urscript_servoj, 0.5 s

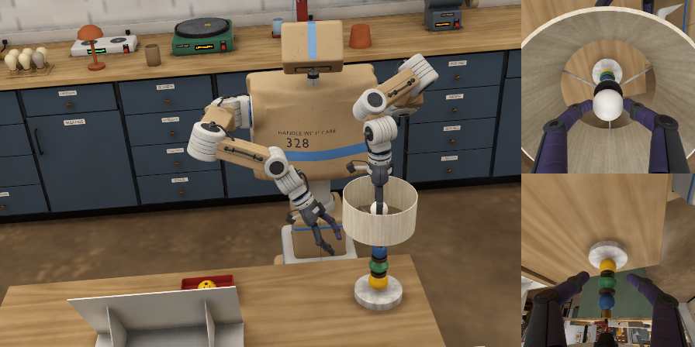R joints 104 15 -113 112 -37 -12 27, 386 11 167, 23 51 -83, -91 41 0, 55, tips 0 -36 146, 0 35 147. L joints 132 1 -123 74 -72 48 150, 438 127 317, -1 0 -100, -99 14 1, 40, tips 0 29 146, 0 -28 147. Torso joints 491. Base. Camera 1934 -184 1328, -86 0 -51, 4 100 -7
servoj([1.8169, 0.2619, -1.9674, 1.9517, -0.6539, -0.2164, 0.4723]) # right
rq_move(144) # right
set_thumb([0.000, -0.036, 0.146]) # right
set_index([0.000, 0.035, 0.147]) # right
servoj([2.3031, 0.0112, -2.1475, 1.2868, -1.2618, 0.8342, 2.6220]) # left
rq_move(173) # left
set_thumb([0.000, 0.029, 0.146]) # left
set_index([0.000, -0.028, 0.147]) # left
set_torso([0.491])
set_base([0.000, 0.000, 0.0000])

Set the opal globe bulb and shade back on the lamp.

servoj([1.8167, 0.2618, -1.9675, 1.9507, -0.6532, -0.2151, 0.4712]) # right
rq_move(143) # right
set_index([0.000, 0.036, 0.147]) # right
servoj([2.2905, 0.0227, -2.1354, 1.3034, -1.2544, 0.8050, 2.6384]) # left
rq_move(204) # left
set_thumb([0.000, 0.011, 0.140]) # left
set_index([0.000, -0.003, 0.139]) # left
